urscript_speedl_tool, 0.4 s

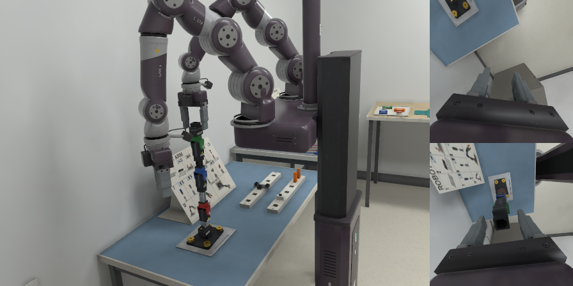R -94 298 1232, 1 100 0, 86 0 -50, 68. L -172 389 899, 1 100 1, 37 1 -93, 48. Base. Camera 762, -2 29 96, 100 8 0

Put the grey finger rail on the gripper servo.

speedl(in_tool([0.002, -0.001, -0.018, 0.01, -0.01, 0.00]), a=5) # right
rq_move(0) # right
speedl(in_tool([-0.001, 0.000, 0.000, 0.00, 0.00, 0.00]), a=5) # left
rq_move(124) # left
set_base([0.000, 0.000, 0.000])
